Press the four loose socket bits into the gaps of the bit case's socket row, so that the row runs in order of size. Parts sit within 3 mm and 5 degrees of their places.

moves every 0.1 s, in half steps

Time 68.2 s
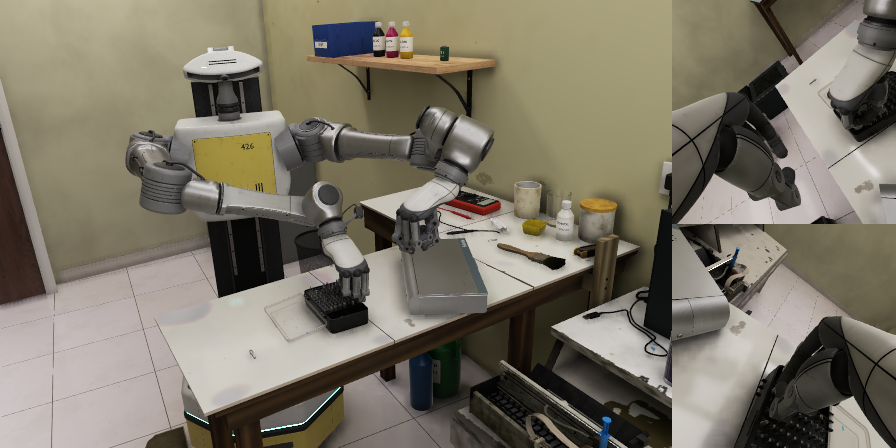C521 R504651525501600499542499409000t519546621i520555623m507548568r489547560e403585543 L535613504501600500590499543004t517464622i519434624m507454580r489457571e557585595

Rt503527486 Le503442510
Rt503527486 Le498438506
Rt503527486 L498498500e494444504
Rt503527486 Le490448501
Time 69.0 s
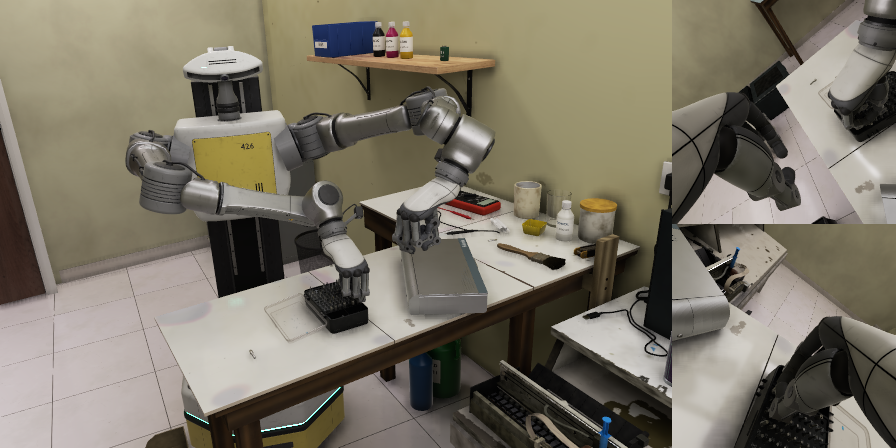C521 R504651525501600500542499409000t519546621i520555623m507548568r489547560e403585543 L535613504500600500590500544004t517464622i519434624m507454580r489457571e554561598

R496496504t503527486 L462502496e487484491
R498478504t503527486 L429510490e487498485
R498460504t503527485 L399516486e481496477
R496446504t503527485 L379522487e474496469
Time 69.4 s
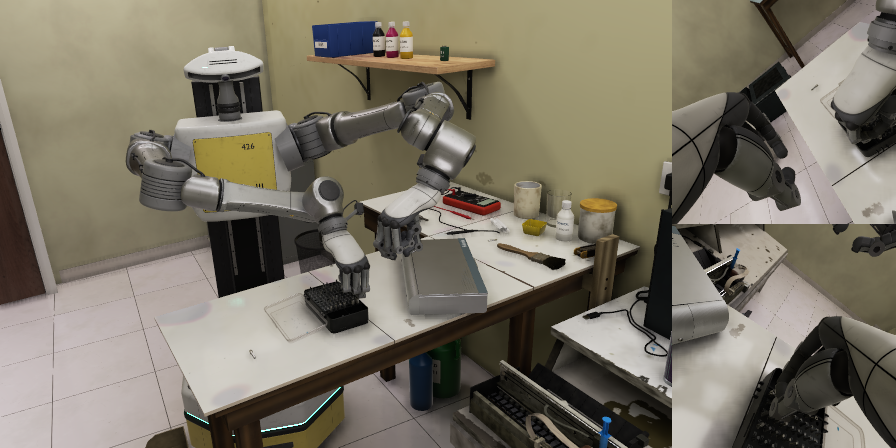C521 R504647526500600500542500409000t519546621i520555623m507548568r489547560e403582543 L523616501500600500590500544004t517464622i519434624m507454580r489457571e552558596

R496440502t503527485 L369526486e470502464
R496440506t503527485 L371532484e463504458
R493444520500496500500t503527485 L375538483e457506452
R486442539500492500500t503527485 L375542483e453508451
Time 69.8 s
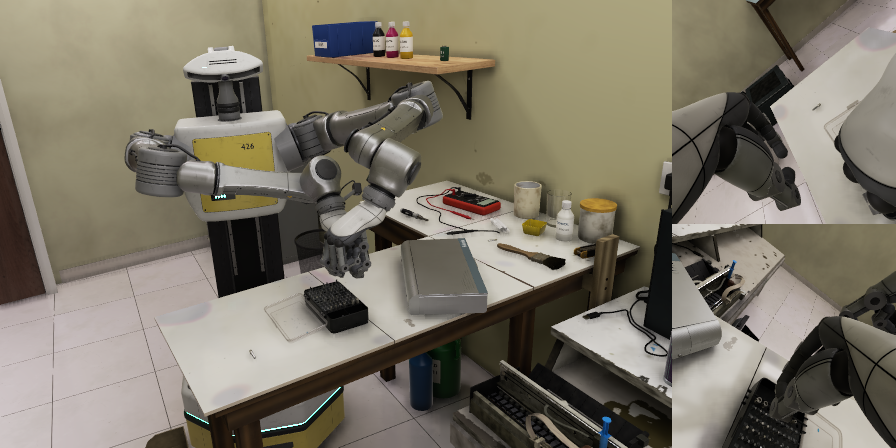C521 R503636528500600500543500410000t519546621i520555623m507548568r489547560e402575543 L497622498501600500590499544004t517464622i519434624m507454580r489457571e545557589

R477426557500488500500t506525486i506475482m500501499r500500499 L375544483e447512447
R472414570500488500500t504519489i504480486m500501497r500501498 L377548483e443516447
R468412576502486502500t503513493i504486491r500501498 L381554485e437522444
R467412578502486502500t501507496i502492494m500501497r500501498 L385562485498500502500e433526444
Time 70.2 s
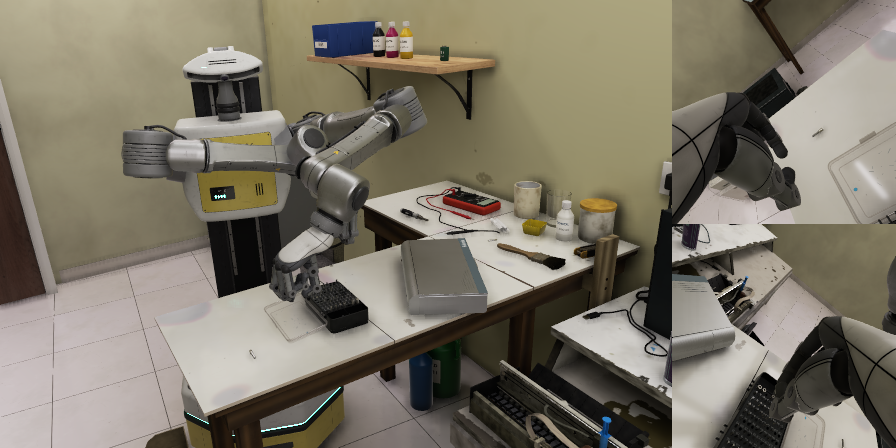C521 R498620541501600500551499414000t519546621i520555623m507549566r489548559e397564543 L472633494501600501590499543004t517464622i519434624m507454580r489457571e533559578

R463414578500486502500t500501499i501498498m500501497r500501498 L389570484e431532448
R459418579500486502500t500498500i501501500m500500501r499500500 L403572488e431532452
R453420579502486502500i500501500m500498505r500499503 L429562492e448536463
R446424577502486500500m500498507r500498505 L458544494
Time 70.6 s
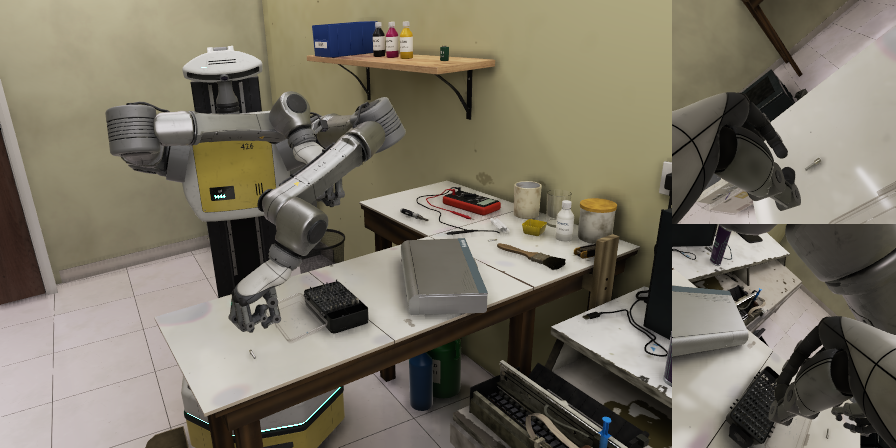C521 R490603556500600499559499419000t519543621i520557623m507549566r489547559e390552545 L453646491500600501590500543004t517464622i519434624m507454580r489457571e520564569

R440428578502486500500t500502499i500498498m500498506r501498505 L482522499
R433440560502486502500t503513494i503487492m500499504r500499504 L494504500
R427462522502486502500t505523488i505478484m500500501r500500501 L498498502
R433486486502486502500t499494502i500505503m500500509r500498508
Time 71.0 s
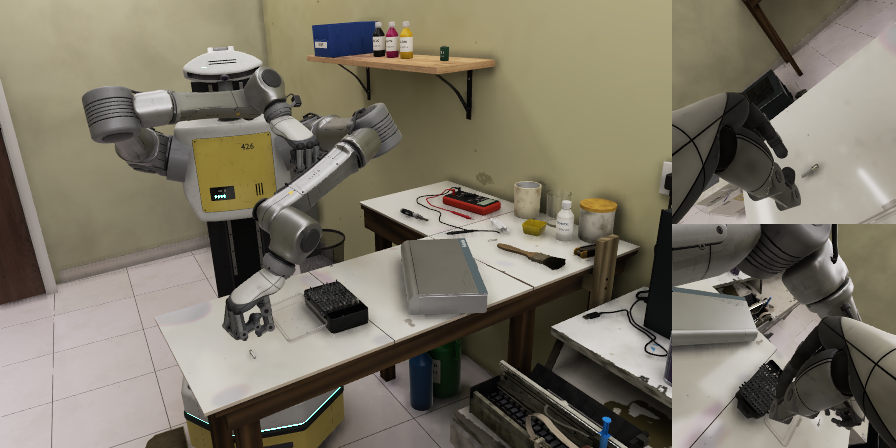C521 R477591567501600499567499426000t519545620i520555621m507547572r489545564e379545546 L451649491500600500590500544004t517464622i519434624m507454580r489457571e519566568

R458506460502490502500t499495502i500504503
R484514461500494502500t499495502i500505502
R497510478
R500502496t500500501i499500500
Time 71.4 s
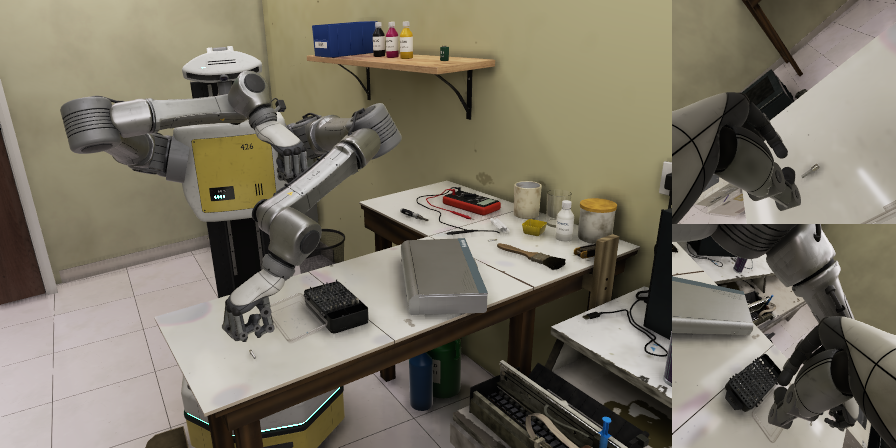C521 R471593560500600500571500429000t518540622i520560624m507547580r489543571e371549543 L451650491500600500590500544004t517464622i519434624m507454580r489457571e519566568

R500498502500500500500t500501500i500499500
Rt500497500i500499500
Rt500501499i500500499
R498498502t503513495i502490493m500500497r500501498
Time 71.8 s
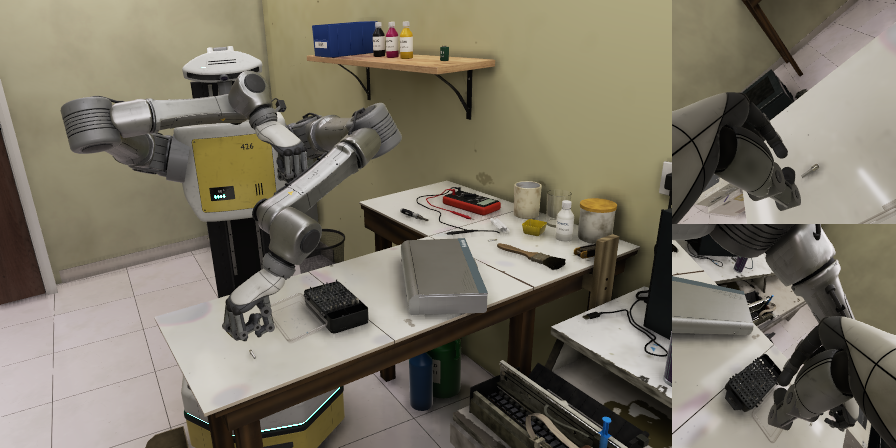C521 R471593560500600500571500429000t518539622i520559624m507547580r489543571e371549543 L451650491500600500590500544004t517464622i519434624m507454580r489457571e519566568

R500498504t505524489i504481486r500500497 L500498502
Rt506525487i505479484m500500496r500500497
Rt504518490i503484488m500500497r500500497 L500500502
Rt502512494i502490493m500500497r500500497 L500500502
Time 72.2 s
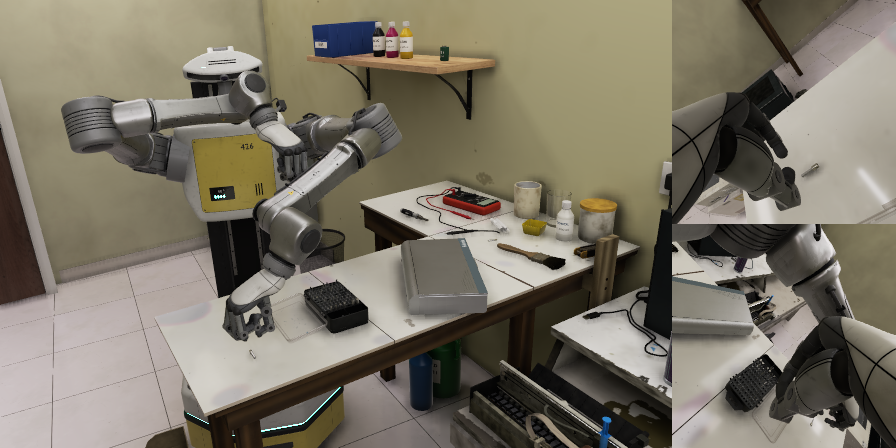C521 R472593561500600500571500429000t519546620i520556620m507547576r489543568e371549543 L451650491500600500590500544004t517464622i519434624m507454580r489457571e519566568

Rt501506497i501496497m500500497r500500497
Rt500499500i500501500m500500497r500500497
Rt499494502i498507503m500500497r500501497 L498512504500496500500
Rt499494502m500500497r500501497 L498530504500492500500
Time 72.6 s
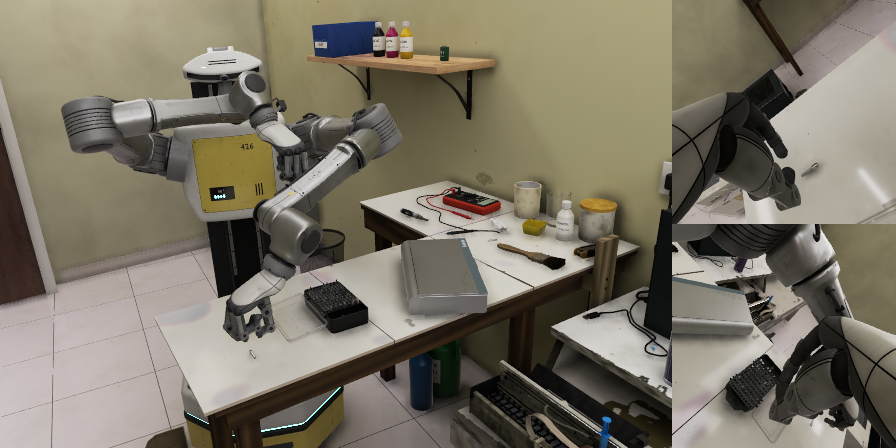C521 R472593561500600500571500429000t519544620i521559621m507547572r489544564e371549543 L451651491500600500590500544004t517464622i519434624m507454580r489457571e519566568

Rt500498501i500502501m500501498r500501499 L498540502500492500500
Rt502512495i502488493m500501500 L498538502500494500500
Rt505523489i505477486r500501500 L498530502
Rt505523488i504478486m500500499r500501499 L498522504
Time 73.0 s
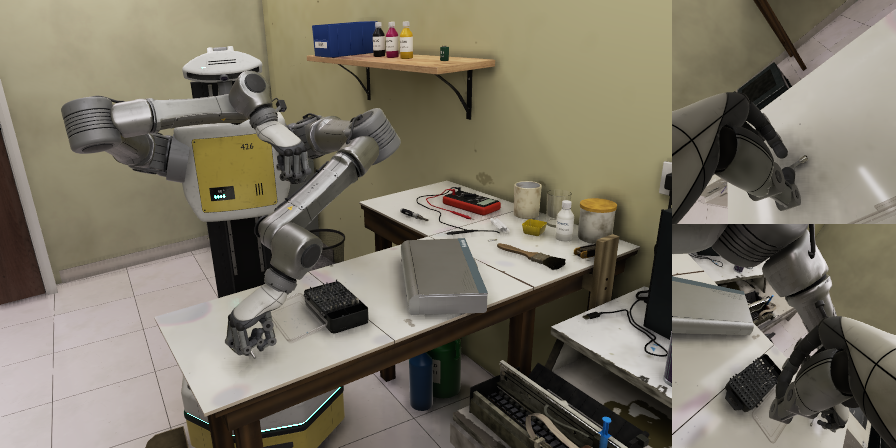C521 R472593561500600500571500429000t519546619i521556619m507548571r489545563e371549543 L451659491500600500588500548004t517464622i519434624m507454580r489457571e518569567

Rt503516492i503485491m500500497r500501497 L500514502
Rt502511495i502490494 L500508502
Rt501505498i502496498m500500497r500501497 L498504502
Rt500499500i501501501m500501497r500501498 L498502502
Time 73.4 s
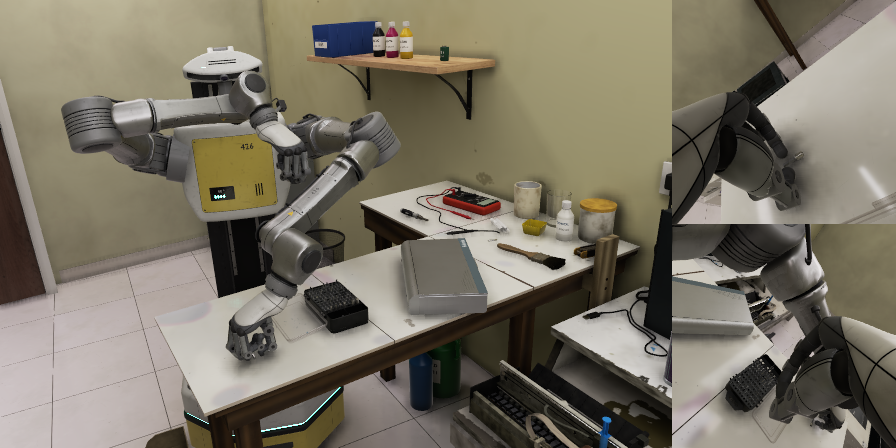C521 R472593561500600500571500429000t519546619i522556620m507548568r489546560e371549543 L451661491500600500588500548004t517464622i519434624m507454580r489457571e517571566

Rt498493502i498507503r500501498
Rm500500501r500500501
Rt500498501i499502501m500499504r500499504
Rt502513495i502487493m500499505r500498505
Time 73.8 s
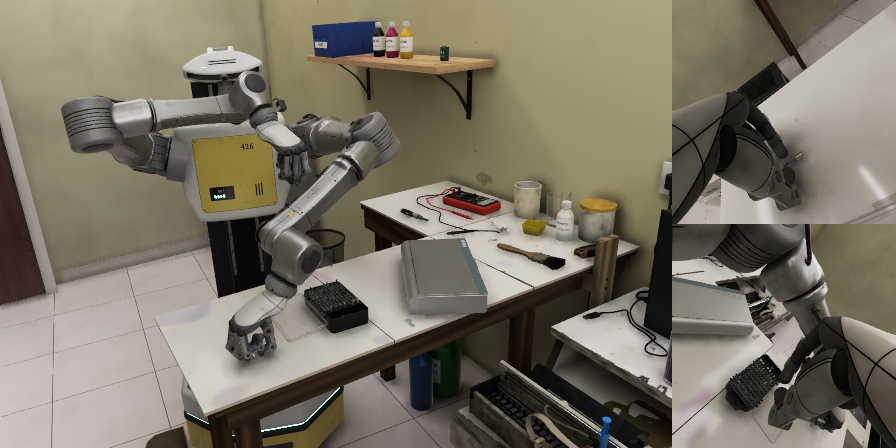C521 R472593561500600500571500429000t518540621i520562622m507548568r489546560e371549543 L451661491500600500588500548004t517464622i519435623m507454580r489457571e517571566

Rt505524489i505477486r500499503
Rt505524488i504478485m499500500r499500500
Rt503516492i503485491m500500497r500501497 Li499499500
Rt502510496i502490495 Li499499501
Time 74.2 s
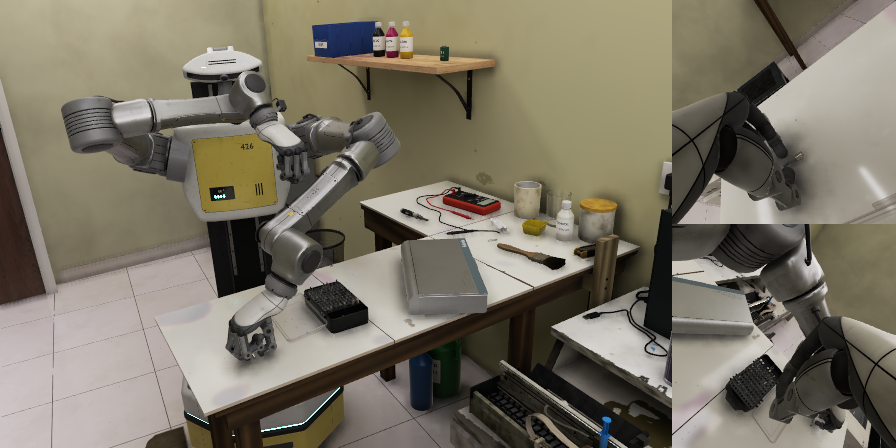C521 R472593561500600500571500429000t519546619i520555619m507548569r489546562e371549543 L451661491500600500588500548004t517464622i519435623m507454580r489457571e517571566

Rt501505498i502496498m500501497r500501497 Lt500497500i500503500
Rt500499500i501502501m500501497r500501498 Lt501495500i501504501
Rt499494502i500507503r500501498
Rt499494502m500500501r500500501 Lt501495500i501504500
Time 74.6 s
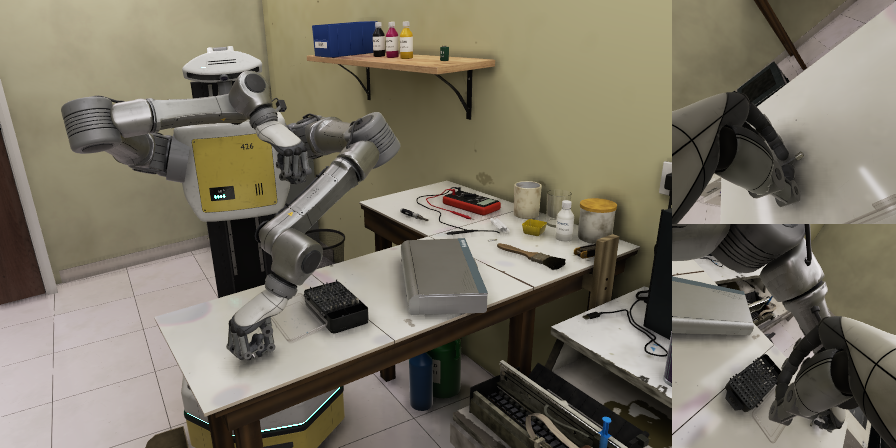C521 R472593561500600500571500429000t519543620i521558621m507549566r489547558e371549543 L451661491500600500588500548000t518460622i519438624m507454580r489457571e517571566

Rt499496502i498503502m500499504r500499504 Lt501495500i500505500
Rt502510496i501489494m500499506r500498505
Rt505522490i504478487m500499504 Lt501496500i500504500
Rt505526487i505477484m500500501r500500501 Lt500498500i500501500
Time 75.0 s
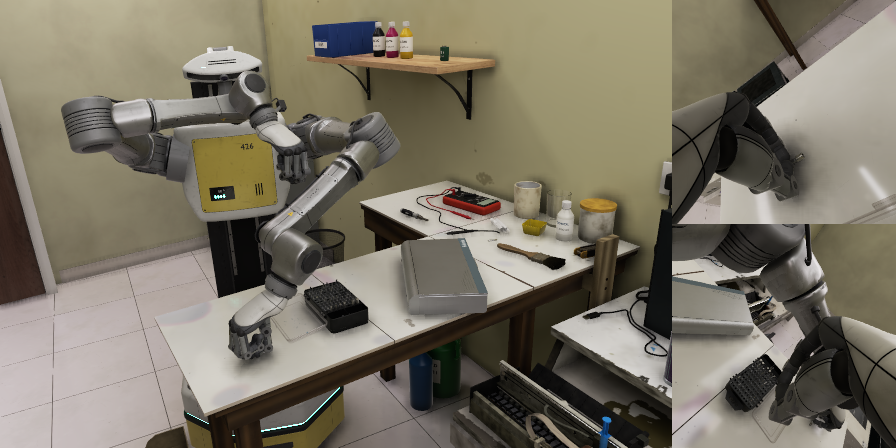C521 R472593561500600500571500429000t519545619i521555619m507548571r489545563e371549543 L451661491500600500588500548000t519456623i519442623m507454580r489457571e517571566

Rt504519491i504484490m500500497r500501497 Lt501495498i501504498m500500498r500500498
Rt503512494i503489493r500501497 Lm500500496r500500497
Rt501506497i502494497m500500497 Lt501494498i501505498r500500497
Rt500500499i501500500m500501497r500501498 Lm500500496r500500497
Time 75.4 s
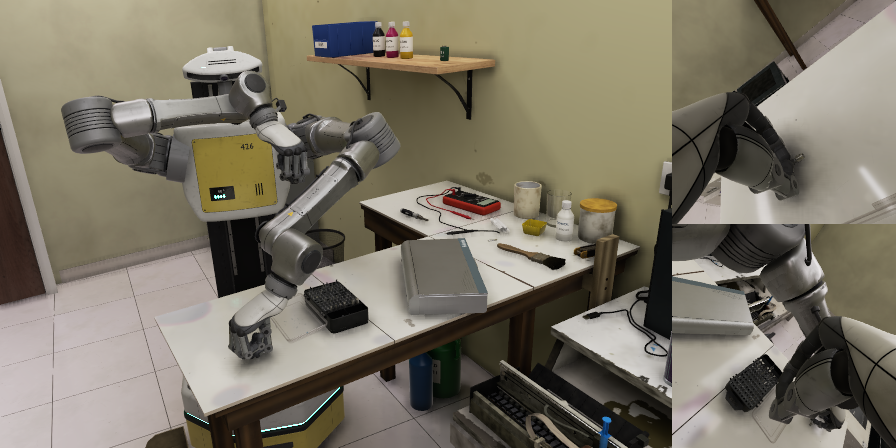C521 R472593561500600500571500429000t519545619i520555619m507548568r489546560e371549543 L451661491500600500588500548000t519456622i520442623m507453576r489457568e517571566

Rt499495502i500506503m500501497r500501498 L500496504m500500497r500500497
Rt499494502i499507503m500501500r500501499 L498492502m500500497r500500497
Ri499505502m500499503r500499503 L498486502m500500497r500499497e492490498
Rt502509496i502491495m500499506r500498505 L498480502e494490498
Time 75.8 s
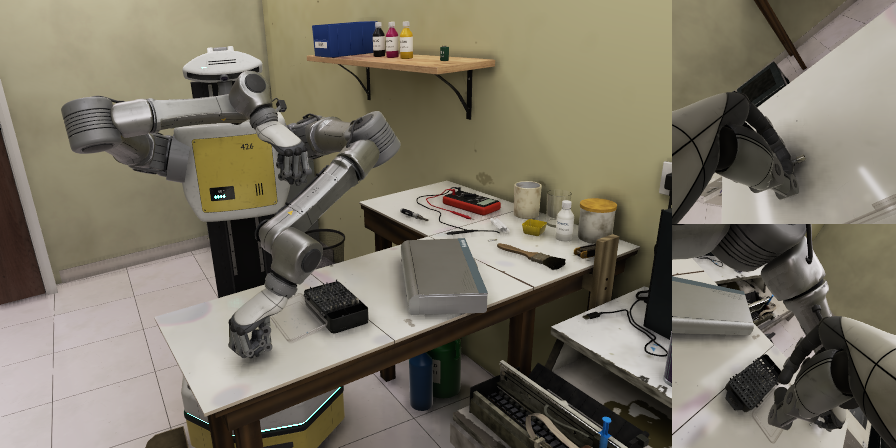C521 R472593560500600500571500429000t518539621i520562622m507549567r489547559e371549543 L451660491500600500588500548000t519455623i520442624m507453573r489456565e517569566

Rt505522490i504479487m500499504r500498504 L498474502m500499498r500499498e500492502
Rt505525487i504476484m500500501r500500501 L500472502
Rt504518492i503484490m500500497r500501497 L500468502m500499498r500499498
Rt502512495i503490494 L500466502
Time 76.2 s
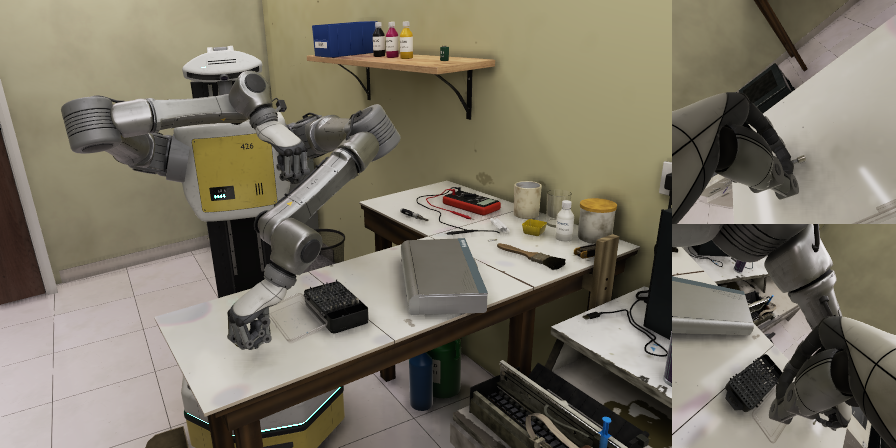C521 R472593561500600500571500429000t519545619i520555619m507548570r489546562e371549543 L451655491500600500588500548000t519455623i520443624m507452570r489455562e518566567

Rt501506497i502495497m500500497 L498472502
Rt500500499i501501500m500501497r500501498
Rt499494502i500506503m500501497r500501498 L498496502
Rt499493502i499507503m500501500r500501500
